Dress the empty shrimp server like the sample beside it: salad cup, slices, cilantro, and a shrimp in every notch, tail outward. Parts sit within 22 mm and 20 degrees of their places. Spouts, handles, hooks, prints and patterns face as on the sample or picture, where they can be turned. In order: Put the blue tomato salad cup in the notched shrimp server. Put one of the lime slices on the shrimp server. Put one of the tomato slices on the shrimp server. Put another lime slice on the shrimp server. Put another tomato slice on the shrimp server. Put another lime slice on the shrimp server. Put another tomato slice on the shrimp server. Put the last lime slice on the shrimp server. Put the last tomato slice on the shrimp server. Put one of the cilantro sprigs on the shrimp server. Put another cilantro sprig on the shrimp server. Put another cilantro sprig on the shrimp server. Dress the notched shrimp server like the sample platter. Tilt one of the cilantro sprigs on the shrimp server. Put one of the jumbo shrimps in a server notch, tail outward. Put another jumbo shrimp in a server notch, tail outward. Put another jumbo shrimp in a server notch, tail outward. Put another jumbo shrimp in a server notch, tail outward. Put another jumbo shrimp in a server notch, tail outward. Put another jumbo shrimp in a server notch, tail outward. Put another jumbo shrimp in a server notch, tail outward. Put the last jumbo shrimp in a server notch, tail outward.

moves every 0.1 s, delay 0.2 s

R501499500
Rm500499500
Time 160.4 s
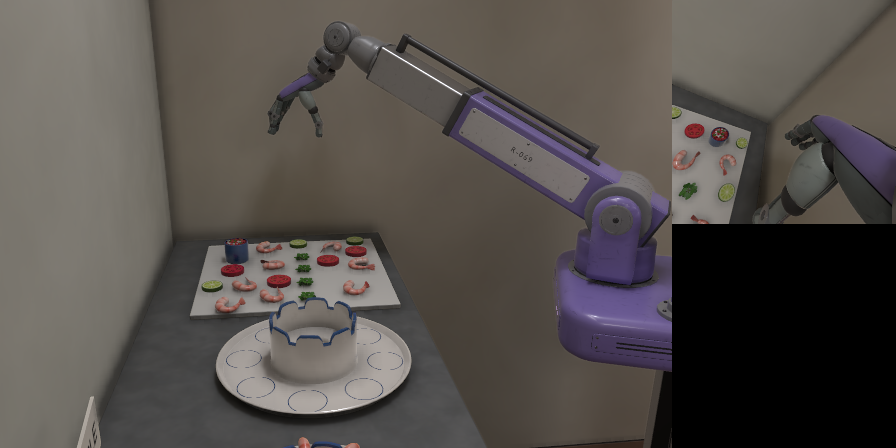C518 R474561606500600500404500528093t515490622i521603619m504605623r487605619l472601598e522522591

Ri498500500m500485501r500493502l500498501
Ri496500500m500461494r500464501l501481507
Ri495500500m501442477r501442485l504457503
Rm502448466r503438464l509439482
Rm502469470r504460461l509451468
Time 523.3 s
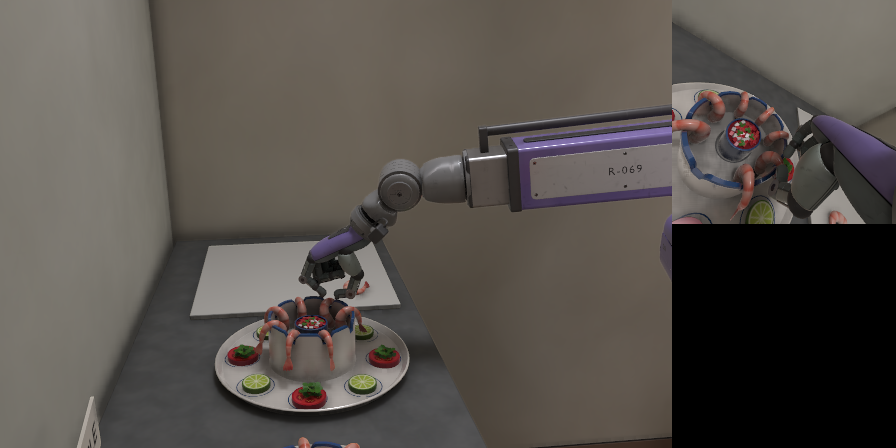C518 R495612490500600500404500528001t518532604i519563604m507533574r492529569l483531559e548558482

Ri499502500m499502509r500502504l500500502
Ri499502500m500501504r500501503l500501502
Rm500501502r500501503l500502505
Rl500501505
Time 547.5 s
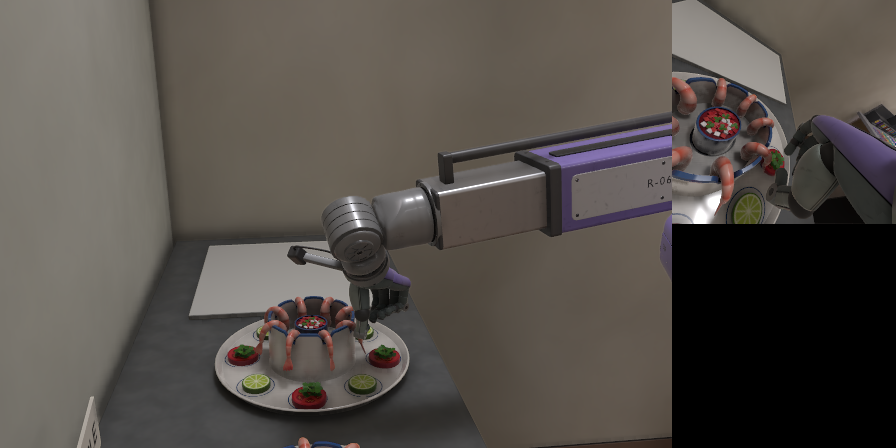C518 R511613465500600500540499592007t518529604i518566605m507536586r491531578l481532570e528560443

hold
R501490501t499496500i499503500
R503480501499499501500t499493502i498507500
R509468501499499502500t499491503i498510500
R517462501499499502500t499490503i499511501
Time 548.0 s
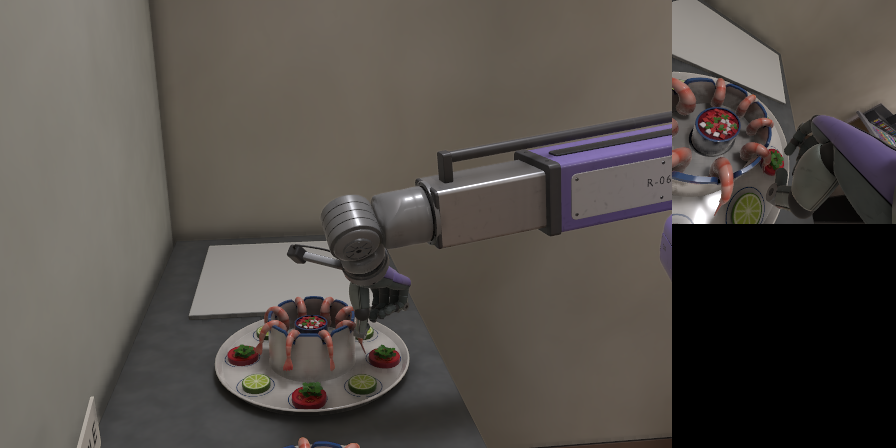C518 R511611465500600500540500592009t517528604i518568605m507536586r491531578l481532570e528557443

R527459501499498503500t498489505i498511506
R534461501499498504500t499491506i499508508
R536466501499498504500t499494505i499506507
R532473501500498503500t500497503
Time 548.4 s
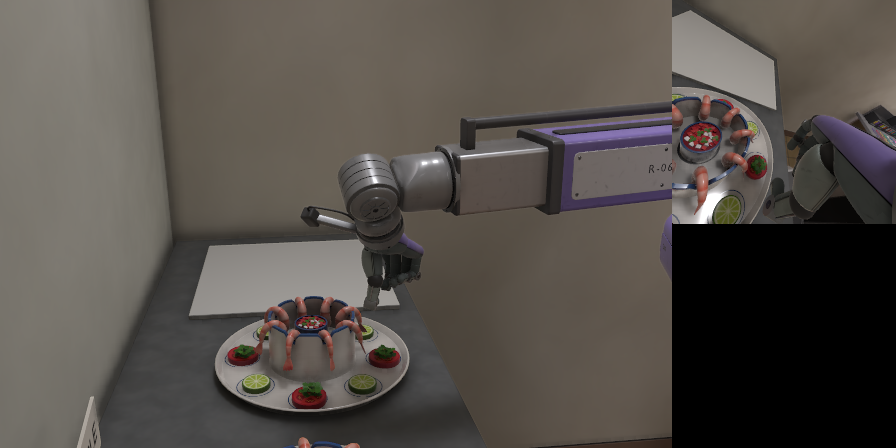C518 R518597465497600499538503593029t516515609i516581609m507536586r491531578l481532570e540544444

R525481501500498502500i500501501
R518486501500499502500t500499501
R511492501
hold
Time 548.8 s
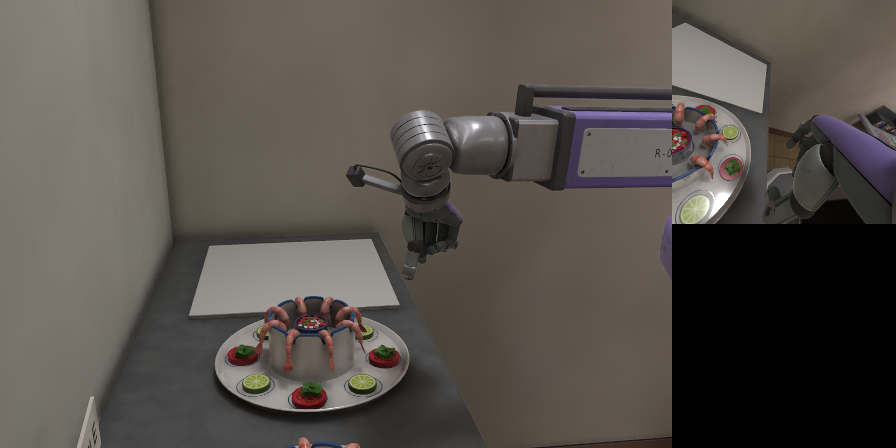C518 R529587465492600498535505594035t515510613i515585614m507536586r491531578l481532570e552537445

hold
hold
hold
hold
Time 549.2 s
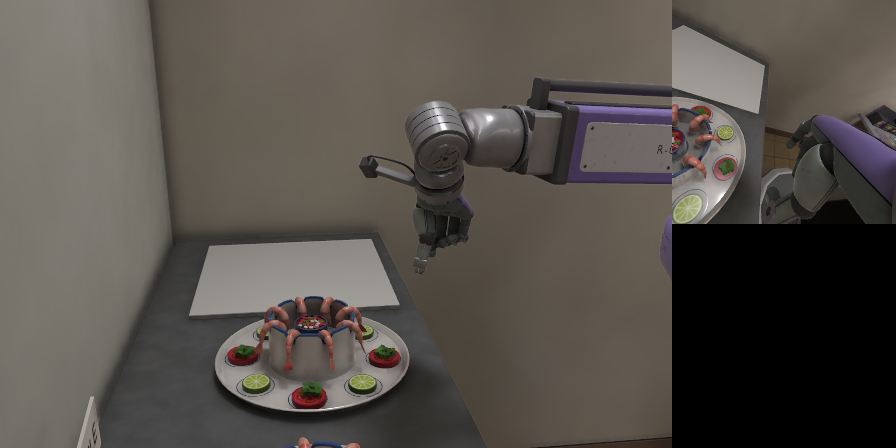C518 R531585465492600498535505594036t515510613i515585614m507536586r491531578l481532570e554536445

hold
hold
hold
hold
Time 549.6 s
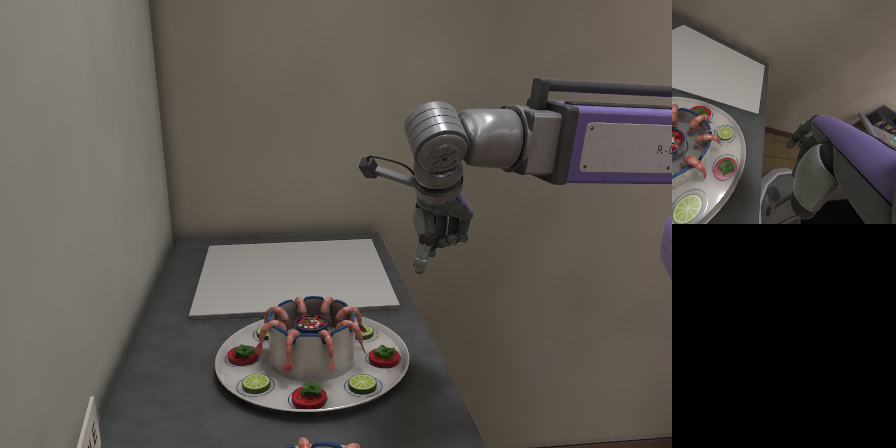C518 R531585465492600498535505593036t515510613i515585614m507536586r491531578l481532570e554536445

hold
hold
hold
hold
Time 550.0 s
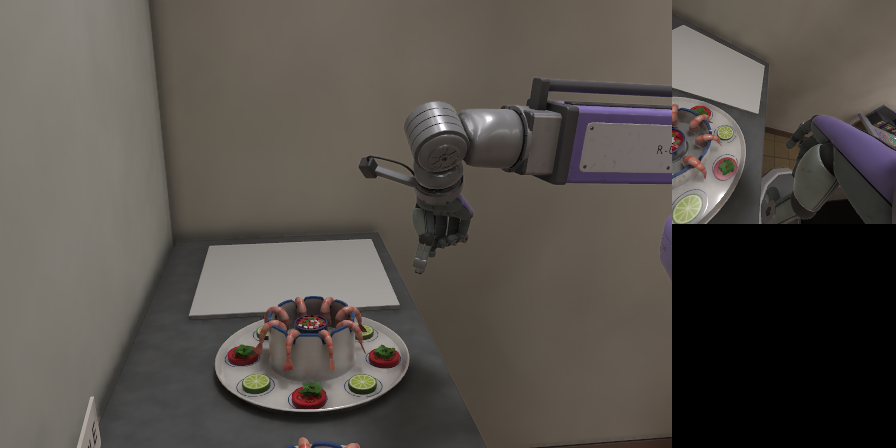C518 R531585465492600498535505593036t515510613i515585614m507536586r491531578l481532570e554536445

done
